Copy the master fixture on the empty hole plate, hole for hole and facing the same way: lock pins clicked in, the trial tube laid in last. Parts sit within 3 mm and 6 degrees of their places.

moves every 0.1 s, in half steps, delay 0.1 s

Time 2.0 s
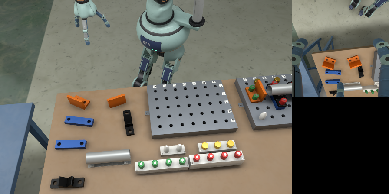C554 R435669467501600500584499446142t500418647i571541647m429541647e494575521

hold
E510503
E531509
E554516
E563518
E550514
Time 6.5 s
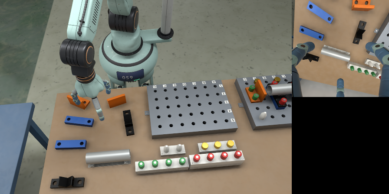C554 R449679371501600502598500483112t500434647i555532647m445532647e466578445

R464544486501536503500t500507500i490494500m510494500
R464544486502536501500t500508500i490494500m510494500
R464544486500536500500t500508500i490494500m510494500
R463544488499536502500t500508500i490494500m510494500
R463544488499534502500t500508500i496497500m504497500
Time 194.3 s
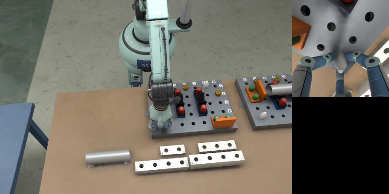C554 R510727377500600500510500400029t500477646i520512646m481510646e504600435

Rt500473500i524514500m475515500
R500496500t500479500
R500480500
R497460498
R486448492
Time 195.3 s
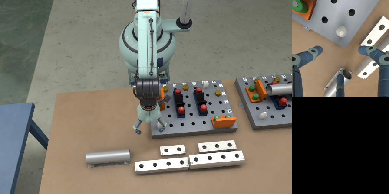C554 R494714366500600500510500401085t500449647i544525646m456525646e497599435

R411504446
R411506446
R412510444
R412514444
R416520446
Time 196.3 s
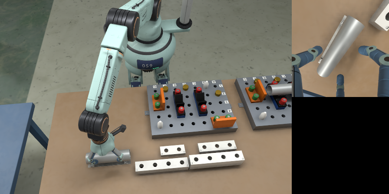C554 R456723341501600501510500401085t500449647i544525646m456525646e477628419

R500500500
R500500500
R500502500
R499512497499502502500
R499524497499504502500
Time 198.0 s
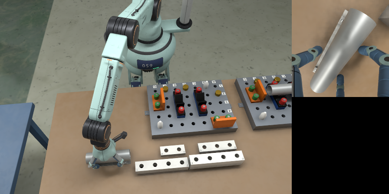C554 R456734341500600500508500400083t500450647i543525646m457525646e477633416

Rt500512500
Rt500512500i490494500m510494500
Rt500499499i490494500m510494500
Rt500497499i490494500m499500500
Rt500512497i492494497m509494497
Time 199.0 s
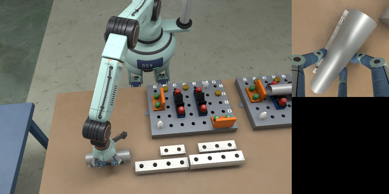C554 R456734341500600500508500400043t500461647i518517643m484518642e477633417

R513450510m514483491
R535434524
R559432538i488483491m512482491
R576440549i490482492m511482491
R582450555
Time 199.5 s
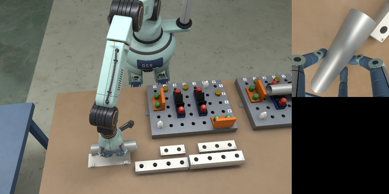C554 R468719349499600499508499400040t500461647i514518642m486518642e484615424

R585456557
R585462557t500530489i491481492m510481492
R589466559
R589470559502498497500
R589472559i491481492m509480492
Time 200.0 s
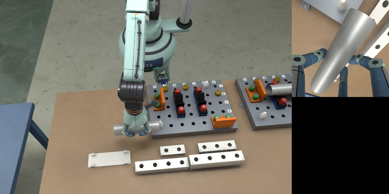C554 R491709365500600499509499400040t500461647i515517642m486517642e496597438

R589476559
R590478560
R590480560i492480493m509480492
R592484561
R590488560
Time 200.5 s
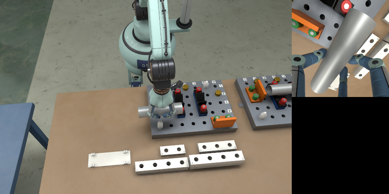C554 R515704382500600499509499400040t500461647i515517643m486517642e505587450

R590490560
R593494559i493480492m508479492
R590506560
R582516555
R557528537501498498500
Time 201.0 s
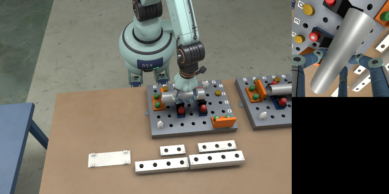C554 R539704399499600499509499400040t500460647i515516643m486517642e513583458

R529534518i494480493m507479493
R510524506
hold
hold
hold
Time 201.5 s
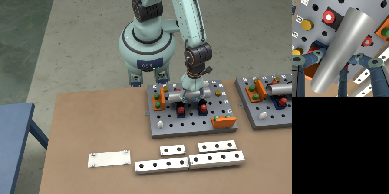C554 R543710402500600499510499400040t500460647i516516643m486516642e515585456

Ri495480493m506479492
hold
R499504502502504501500
R499512502501508503500
R500516500t500532488i496480494m505479493
R500514500
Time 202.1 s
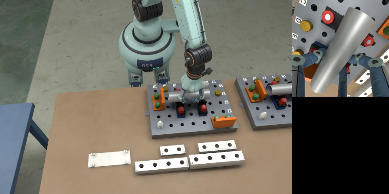C554 R543712402499600500506500400040t500459647i516515643m486516642e516586455

R500508500
R499504502
Ri496480494m504479493
R500500500
hold
Ri497480494m503478493
hold
R500502500t500525492i496487496m505485495
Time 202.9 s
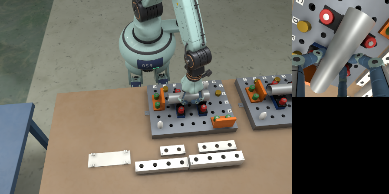C554 R543714402499600500506500400041t500458647i516516643m486516642e516586454

Rt500509498i499496499m502495499
Rt500499500i501501500m499501500
Rt500497500i503501500m497501500
Rt500496500i505502500m495502500
Rt500488500i523509503m477509503
Rt500490500i527511503m472511504
Rt500497500i519506503m478506503
Rt500505500i507501501m491501501
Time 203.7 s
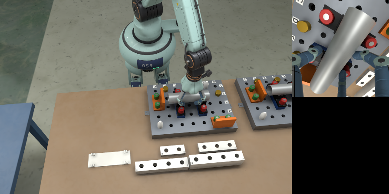C554 R543714402499600500506500400080t500446647i538525646m463525646e517587453

Rm499498500
hold
hold
R500496500i500499500
R500482500
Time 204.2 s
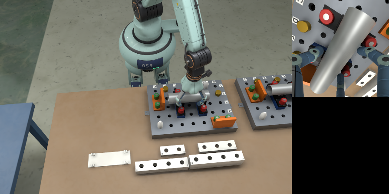C554 R543714402499600500506500400080t500452647i541524647m459524646e516586454

R499464502
R499450502
R500438504
R498428515
R499420527
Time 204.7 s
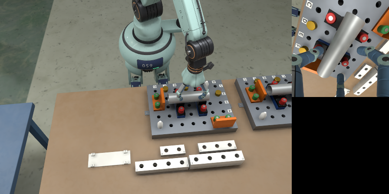C554 R542699403499600499506499400080t500452647i541524647m459524646e512580463

R498422533
R497430535
R498446529
R500462521
R501482510
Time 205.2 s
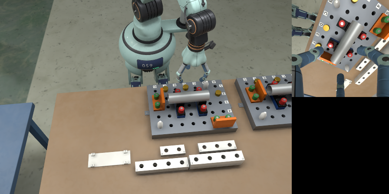C554 R542682411499600499506499400080t500452647i541524647m459524646e506574477

hold
hold
hold
hold
hold
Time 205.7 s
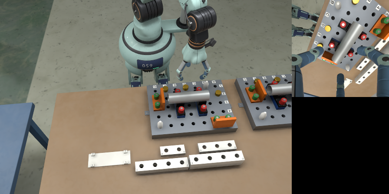C554 R542681412499600500506500400080t500452647i541524647m459524646e506574477

hold
hold
hold
hold
hold
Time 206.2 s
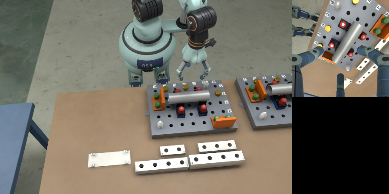C554 R542681412499600500506500400080t500452647i541524647m459524646e506574477

done
